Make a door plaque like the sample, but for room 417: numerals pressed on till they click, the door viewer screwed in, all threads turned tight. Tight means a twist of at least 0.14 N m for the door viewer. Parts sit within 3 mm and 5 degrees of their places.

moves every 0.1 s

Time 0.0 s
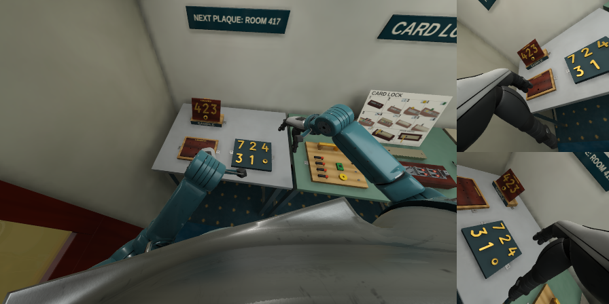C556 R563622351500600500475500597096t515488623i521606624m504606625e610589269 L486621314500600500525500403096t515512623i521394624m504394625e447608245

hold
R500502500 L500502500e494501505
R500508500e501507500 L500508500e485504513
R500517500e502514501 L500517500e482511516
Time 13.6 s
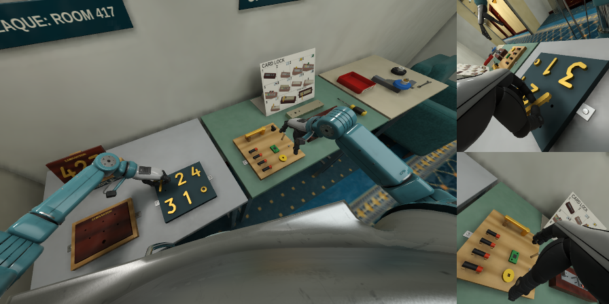C556 R563622348500600500475500597096t515488623i521606624m504606625e612587267 L429655315509600502403509478001t518466607i519446608m506455563e392587246

L465491470500499500500
L461494465
L460497464
L459500464501500499500
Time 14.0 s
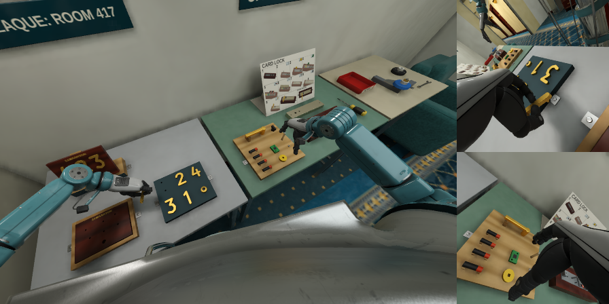C556 R563622348500600500475500597096t515488623i521606624m504606625e612587267 L415653304509600502403509477001t518466607i519446608m506455563e383582233

L460502465
L461505465e487485476
L464508468500499500500
L473511476
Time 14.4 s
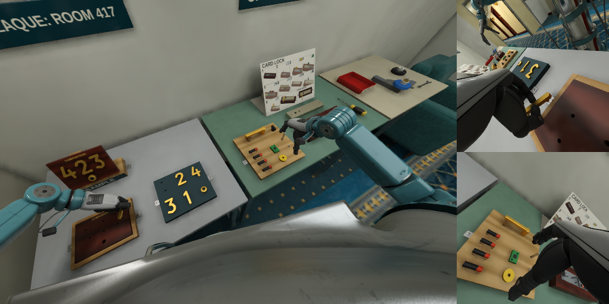C556 R563622348500600500475500597096t515488623i521606624m504606625e612587267 L397655288510599504403510477001t518466607i519446608m506455563e378576222

L483512485
L492507493
L498503498
hold
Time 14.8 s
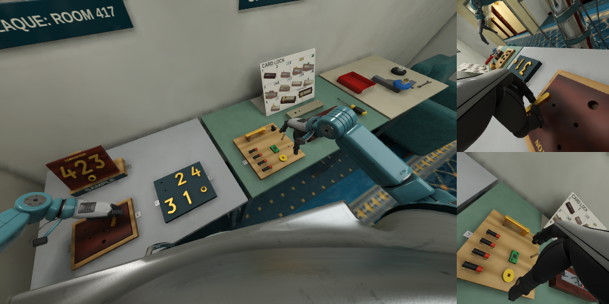C556 R563622348500600500475500597096t515488623i521606624m504606625e612587267 L393658284510599504403510476001t518466607i519446608m506455563e378577221

hold
hold
L500501500
L500503500
L499505500
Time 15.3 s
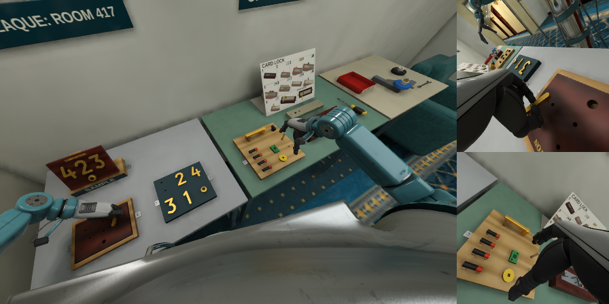C556 R563622348500600500475500597096t515488623i521606624m504606625e612587267 L393659284510599504403510476001t518466607i519446608m506455563e378577221

L499505500
L500505500500500501500
L500505500
L500505500
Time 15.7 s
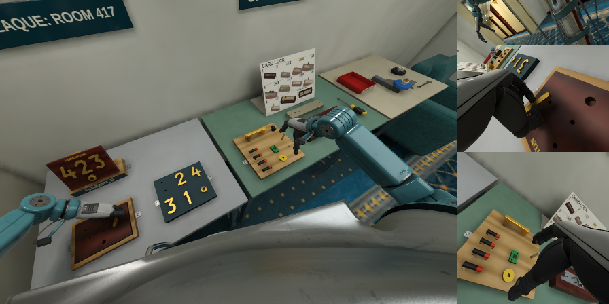C556 R563622348500600500475500597096t515488623i521606624m504606625e612587267 L393661284509600504403509476001t518466607i519446608m506455563e379578222

L500505500
L501504500
L502503502
L501502501
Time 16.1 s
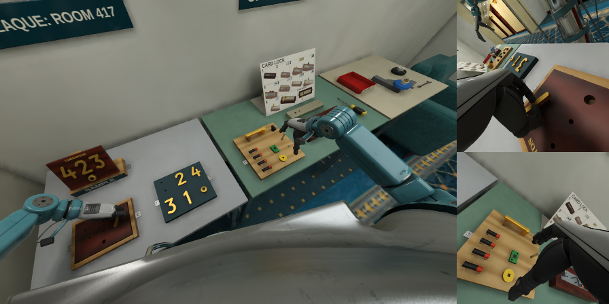C556 R563622348500600500475500597096t515488623i521606624m504606625e612587268 L393662284509600504403509476001t518466607i519446608m506455563e380579223

L499502500
L499504499
L500505500
L500505500
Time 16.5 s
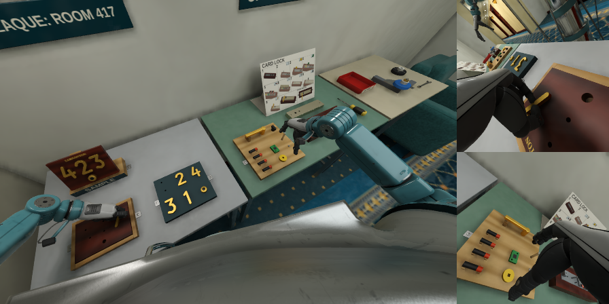C556 R563622348500600500475500597096t515488623i521606624m504606625e612587267 L393664284509600504403509476001t518466607i519446608m506455563e381580223

L500505500t501496497i501505498
L500500500
hold
Li500506497
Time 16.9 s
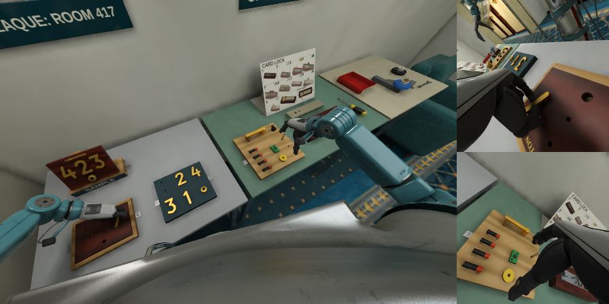C556 R563622348500600500475500597096t515488623i521606624m504606625e612587267 L393664284509600504403509476001t518466606i520446608m506455563e381580223

hold
hold
hold
Lt501497498i501504498
L501499501t500499499i500501499
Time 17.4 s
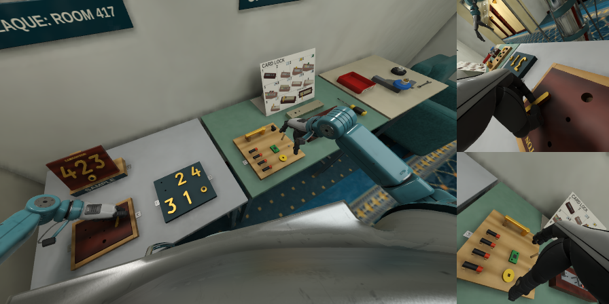C556 R563622348500600500475500597096t515488623i521606624m504606625e612587268 L393664284509600504403509477001t518466606i519446609m506455563e381580223

Lt500501500i500499500
L500498500t500502500
L500496500t500502500i500498500
L499495500t500503500i500497500
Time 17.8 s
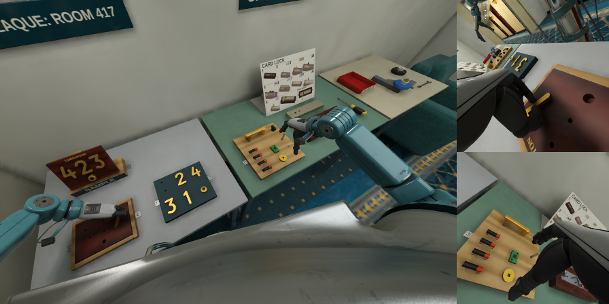C556 R563622348500600500475500597096t515488623i521606624m504606625e612587267 L393663284509600504403509477004t518468607i519444609m506455563e380580223

L498496499500500501500t500505500i499493500m500501502
L497497498499500502500t500503500m500502506
L496497498499500502500t500499500m500502507
L496497499499500502500i500498499m500501507
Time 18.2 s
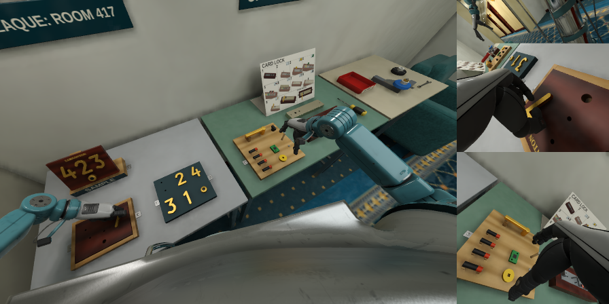C556 R563622348500600500475500597096t515488623i521606624m504606625e612587267 L391661283506600503403507476008t518471607i518437609m506457569e379578222

L495498499499500503500m500500506
L495499498499500503500
L495500498499500503500
L495500498498500503500
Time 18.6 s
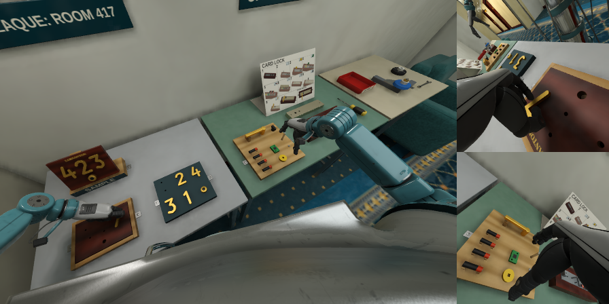C556 R563622348500600500475500597096t515488623i521606624m504606625e612587267 L389661283502600501403502476008t518470607i518437608m506457574e378577221

L495501498
L496502498499500502500
L498503499
L499504500
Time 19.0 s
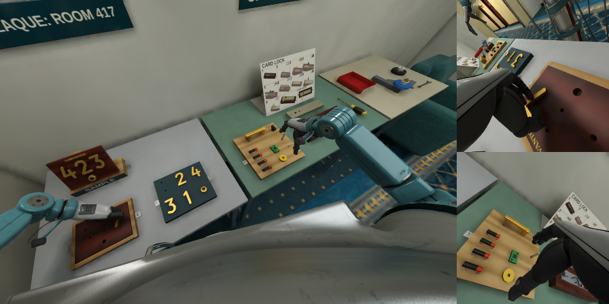C556 R563622348500600500475500597096t515488623i521606624m504606625e612587268 L388662282500600500403500476008t518470607i518437608m506457574e378577222

L500505500
L500505500
L500507500
L499509500i499500502
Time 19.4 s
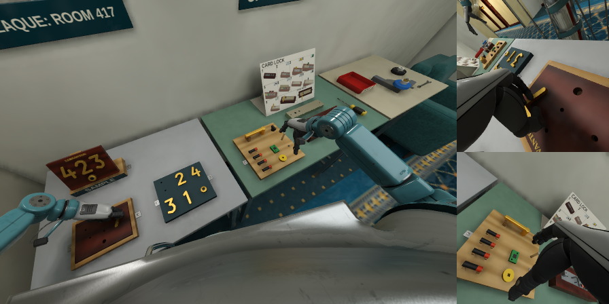C556 R563622348500600500475500597096t515488623i521606624m504606625e612587268 L388663282500600500403500476007t518470607i519438605m506457574e378578223

L499510499i499499503
L498512499i499498504
L498514499i499497505
L497515498
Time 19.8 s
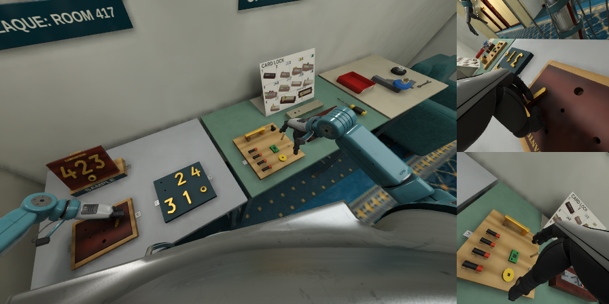C556 R563622348500600500475500597096t515488623i521606624m504606625e612587268 L388663283501600501403501476006t518469607i519440604m506457574e379579223

L497517498i498495507
L498501501500500500500i498494508
Li497493510
Li497493508
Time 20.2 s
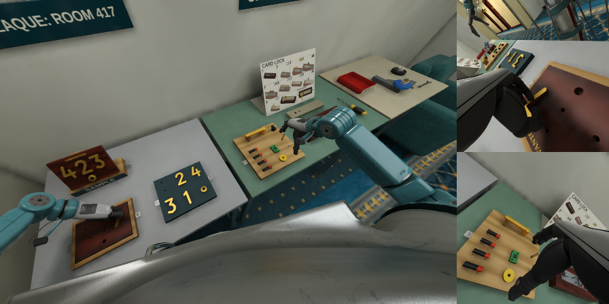C556 R563622348500600500475500597096t515488623i521606624m504606625e612587268 L388662283503600500403503476006t518469607i518439608m506457574e379578223

hold
L500505501i498493505
Li498492505
L501504501
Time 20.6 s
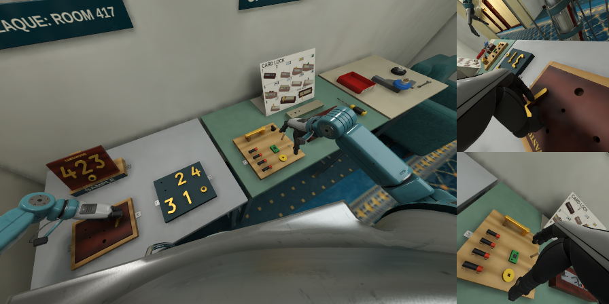C556 R563622348500600500475500597096t515488623i521606624m504606625e612587268 L388662283502600501403502476006t518469607i518439608m506457574e379578223

L506496503500498500500i498491505
L514488505500497500500t500501500i498489504
L528482509500496500500i498491501
L541481513501494499500i501501497
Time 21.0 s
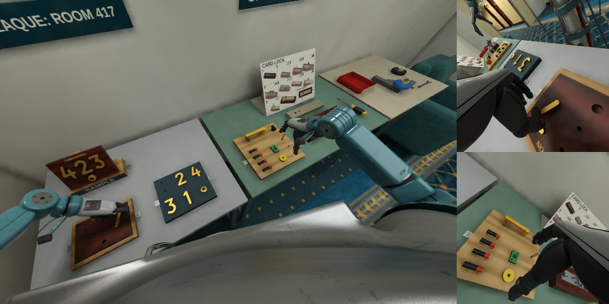C556 R563622348500600500475500597096t515488623i521606624m504606625e612587267 L394658284502600501404502473012t518470607i516429612m506457574e378576220

L549486515501493498500t500501500i501506496
L551490516501494498500
L552494517501494498500i501503498
L553496517501494498500e507510510
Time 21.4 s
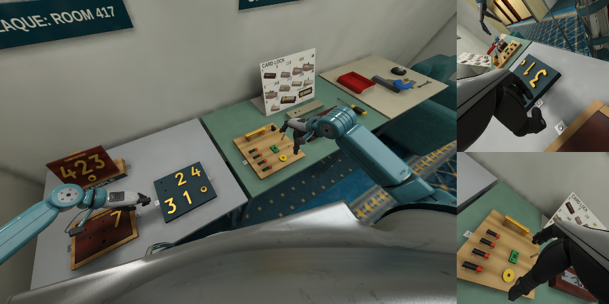C556 R563622348500600500475500597096t515488623i521606624m504606625e612587267 L417653292504600502407505463010t518471607i518435608m506457574e379578221

L553498516501493498500
L553500516500493498500
L553503516500493498500
L552505516501494499500
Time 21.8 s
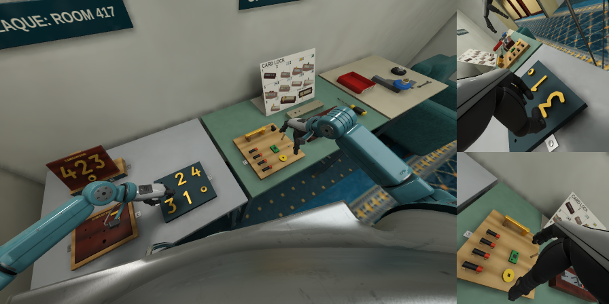C556 R563622348500600500475500597096t515488623i521606624m504606625e612587267 L440654299506600503411507455010t518471607i518435608m506457574e384585227

L551507516501494499500
L548509515501494498500
L536511512501495498500
L523512507501496499500
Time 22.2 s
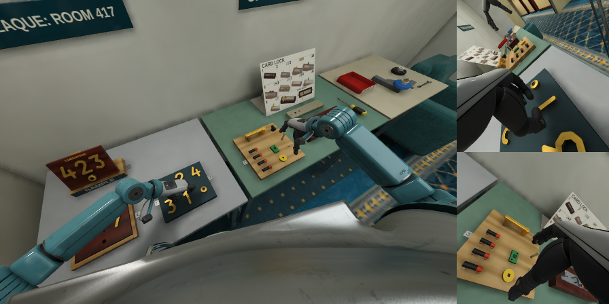C556 R563622348500600500475500597096t515488623i521606624m504606625e612587267 L457658304508600505415509448010t518471607i518435608m506457574e394594232

L511508503
hold
hold
hold
hold
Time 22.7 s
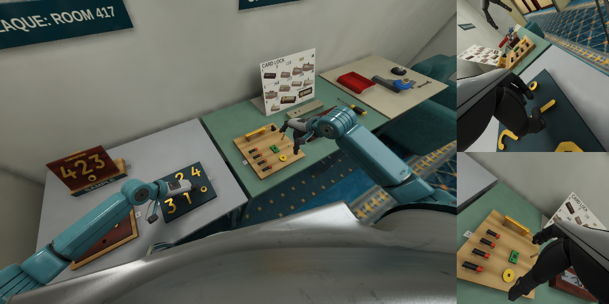C556 R563622348500600500475500597096t515488623i521606624m504606625e612587267 L459659305508600505416509447010t518471607i518435608m506457574e397596233

L500507499
L500513498
L500514498
L500512499
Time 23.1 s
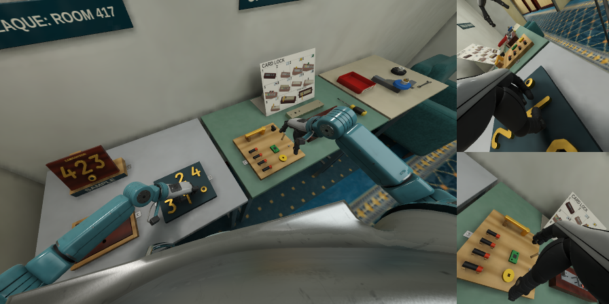C556 R563622348500600500475500597096t515488623i521606624m504606625e612587267 L459664304508600505416509447010t518471607i518435608m506457574e398597233

L500509500
L500506500
hold
hold
Lt500499500i500503500
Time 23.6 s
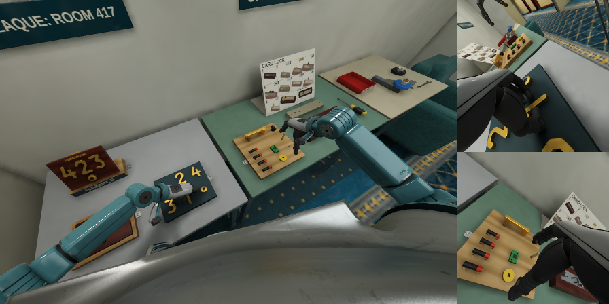C556 R563622348500600500475500597096t515488623i521606624m504606625e612587268 L459665304508600505416509447010t518471606i518435608m506457574e399597233

Lt500497500i500505500
Lt500497500i500505500
Lt500497501i501505500
Lt500497501i501505500
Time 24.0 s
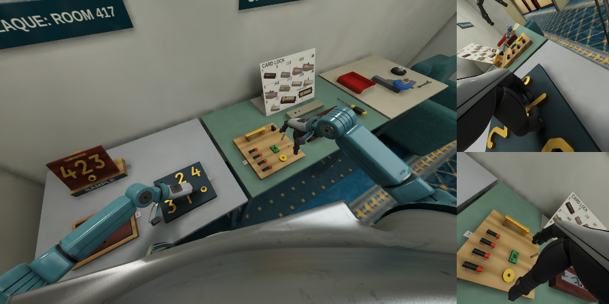C556 R563622348500600500475500597096t515488623i521606624m504606625e612587268 L459665304508600505416509447004t518468606i518440608m506457574e399597233

Li501505500
Lt500503500i500505500
Li500505500
Lt500499499i500501499
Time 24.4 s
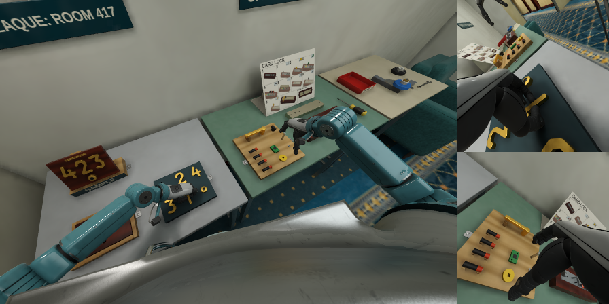C556 R563622348500600500475500597096t515488623i521606624m504606625e612587267 L459665304508600505416509447002t517468606i519446608m506457574e399597233

Lt501495499i501502498m500500498
Lt501493498i501503497m500500497
Lm500500497
Lt500494498i500506497m500500497
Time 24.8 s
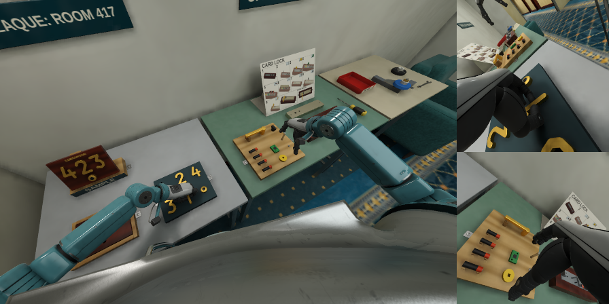C556 R563622348500600500475500597096t515488623i521606624m504606625e612587268 L459666304508600505416509447000t518466606i519445608m506457571e399597233

L500498500i501506497m500500497
L500495501m500500497
L500492501m500500497
L500489500
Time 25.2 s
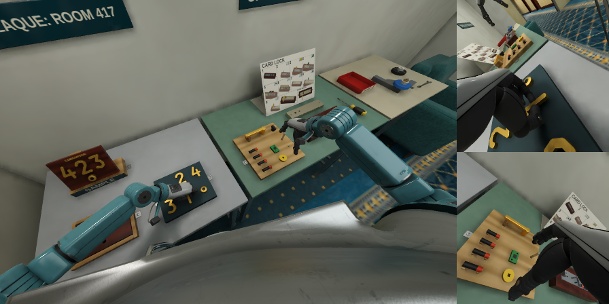C556 R563622348500600500475500597096t515488623i521606624m504606625e612587267 L459664304508600505416509447000t518466606i519445608m507456567e398597233

L501485500m500500497
L500484500
L500489501
L500495500m500499498
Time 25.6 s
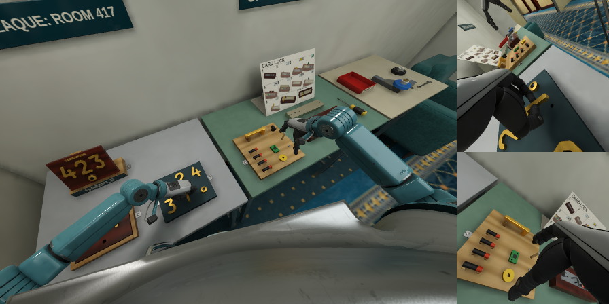C556 R563622348500600500475500597096t515488623i521606624m504606625e612587267 L459658304508600505416509447000t517466606i519445608m507456565e396595232

hold
L500500500
hold
L496498498
L488493496
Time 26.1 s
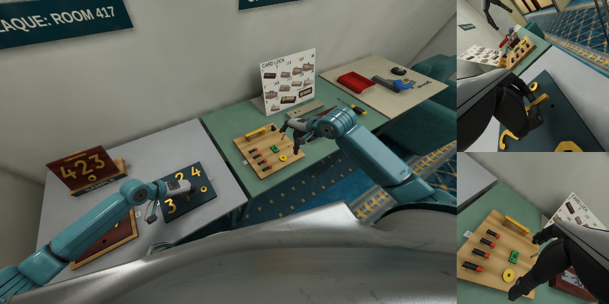C556 R563622348500600500475500597096t515488623i521606624m504606625e612587267 L458658304508600505416509447000t517466606i519445608m507455563e396595232

L476491492
L463491487
L455493484
L451495483
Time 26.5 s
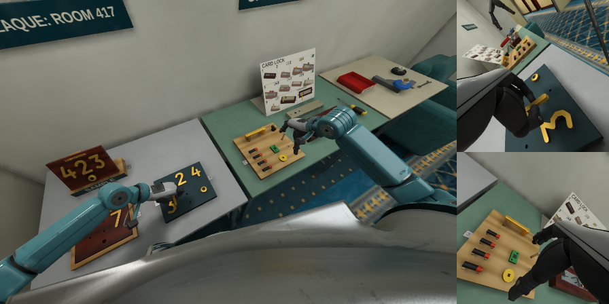C556 R563622348500600500475500597096t515488623i521606624m504606625e612587267 L445654299508600505416509447000t517466606i519445608m507455563e387588226

L451496482
L450497482
L450498483
L450500483500499500500
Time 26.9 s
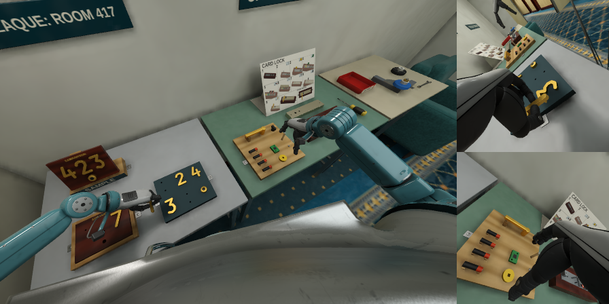C556 R563622348500600500475500597096t515488623i521606624m504606625e612587267 L427653293508600506416509447000t517466606i519445608m507455563e379578218

L451501482
L451501482
L450501483
L450503483
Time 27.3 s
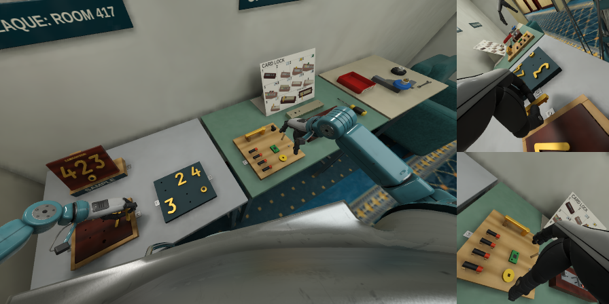C556 R563622348500600500475500597096t515488623i521606624m504606625e612587267 L403653285508600506416510446000t517466606i519445608m507455563e375571211

L451505483
L452506483500499500500
L459508485
L471511489
